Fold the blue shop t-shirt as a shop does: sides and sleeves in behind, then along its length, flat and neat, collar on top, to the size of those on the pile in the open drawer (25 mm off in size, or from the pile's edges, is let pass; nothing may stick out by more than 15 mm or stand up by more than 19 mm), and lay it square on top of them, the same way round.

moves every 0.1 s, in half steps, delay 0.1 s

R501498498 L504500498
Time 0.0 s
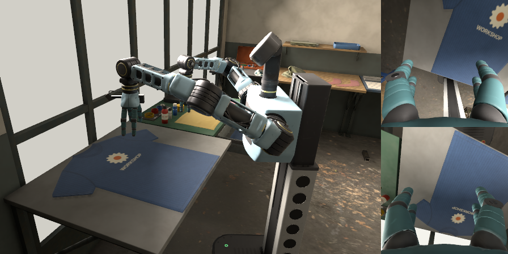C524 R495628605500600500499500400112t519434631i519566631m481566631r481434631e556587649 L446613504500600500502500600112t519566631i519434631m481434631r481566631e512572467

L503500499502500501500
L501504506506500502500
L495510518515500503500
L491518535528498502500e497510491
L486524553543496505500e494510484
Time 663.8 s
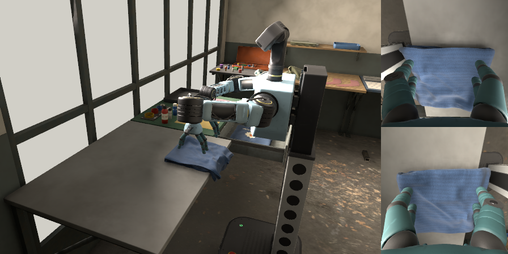C524 R527667611500600500593500462112t519434631i519566631m481566631r481434631e576617671 L509667566500600500408501538112t519564631i519435631m481435631r481565631e509591492

B451488500
B445486501
B440485501
B436484500
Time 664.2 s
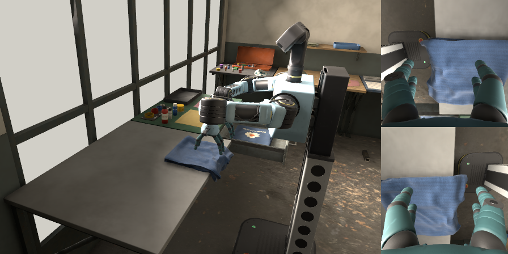C524 R550667608500600500593500462112t519434631i519566631m481566631r481434631e599617669 L532667563500600500408500538112t519564631i519435631m481435631r481565631e532591489

L503498499 B433484500
B432484500
B433484500
B436484500
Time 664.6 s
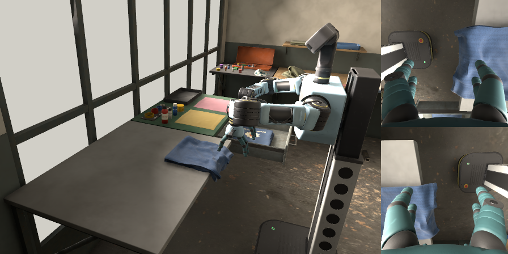C524 R580667605500600500593500462112t519434631i519566631m481566631r481434631e629617665 L562667560500600500408500538112t519564631i519435631m481435631r481565631e562591486

B439485501
B444486501
B450488500
B458490500
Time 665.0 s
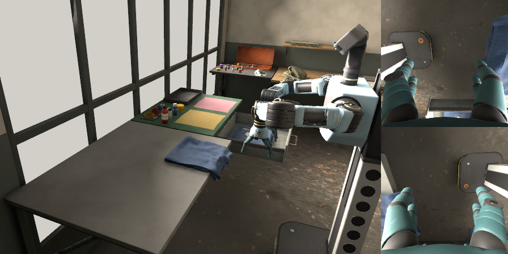C524 R606667602500600500593500462112t519434631i519566631m481566631r481434631e654617663 L588667557500600500407500538112t519564631i519435631m481435631r481565631e587591483

B466492500
B476494500
B485496500
hold
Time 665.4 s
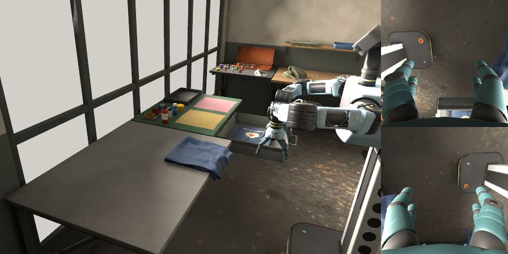C524 R620667600500600500593501462112t519434631i519566631m481566631r481434631e665617661 L601667555500600500407500538112t519564631i519435631m481435631r481565631e599591482

hold
hold
hold
hold
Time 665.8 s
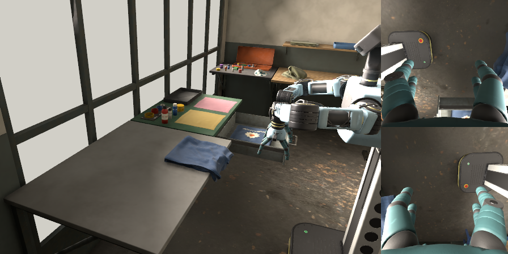C524 R619667600500600500593500462112t519434631i519566631m481566631r481434631e665617661 L601667555500600500407500538112t519564631i519435631m481435631r481565631e599591482

hold
hold
hold
hold
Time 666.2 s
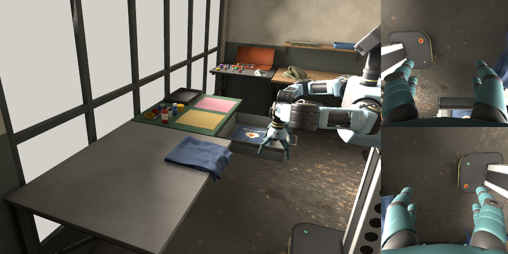C524 R620667600500600500593500462112t519434631i519566631m481566631r481434631e665617661 L602667555500600500407500538112t519564631i519435631m481435631r481565631e599591482

R503508499e500510500 L503508499e500510500
R503524499e500524500 L503524499e500526500
R503542499e500542500 L503542499e499544502
R500560500e501556498 L501560498e499556502
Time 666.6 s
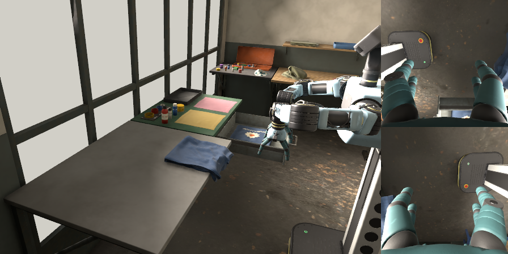C524 R620669600500600500593500462112t519434631i519566631m481566631r481434631e665620661 L602669555500600500407500538112t519564631i519435631m481435631r481565631e599594482

R500564500e501558498 L500564500e499558502
R501558498e500556500 L501558498e499556502
R503554499e500554500 L502554501e499556502
R503552499e500554500 L503552499e500554500
